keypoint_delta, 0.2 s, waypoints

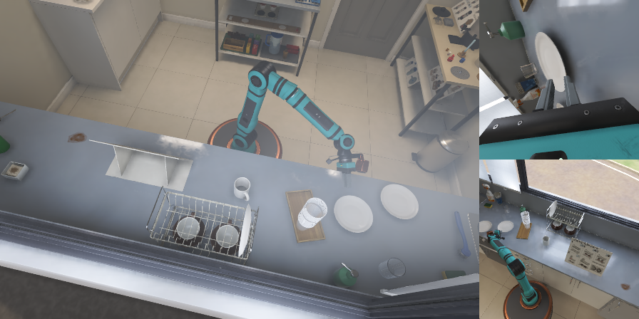R 641 1266 621, 13 53 -84, -8 85 52, 20. Base. Camera 1329, 5 86 51, 100 -6 0

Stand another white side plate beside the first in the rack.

R502520482 B500500500
